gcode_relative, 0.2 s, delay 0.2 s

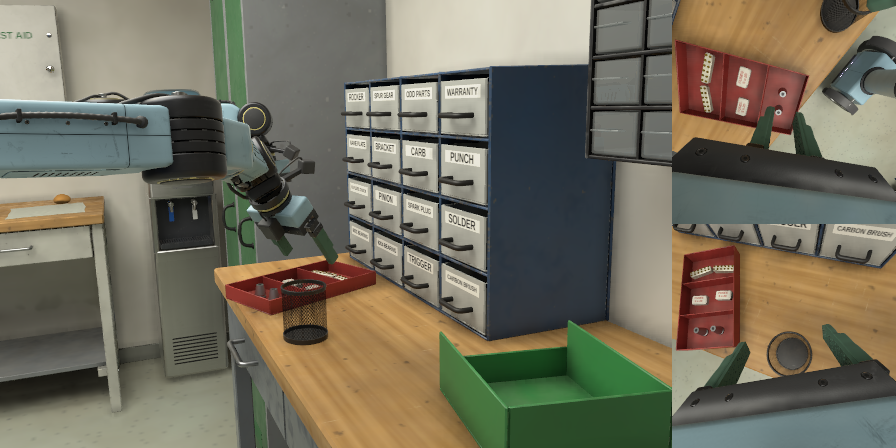R 569 167 158, 52 29 -81, 49 -87 0, 102. L 552 385 181, 5 -12 -99, -92 -39 0, 27. Camera 256 -906 420, 32 93 -19, 94 -33 -4

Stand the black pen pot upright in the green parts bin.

T1 G91 G1 X-0.1 Y-0.1 Z-2.1
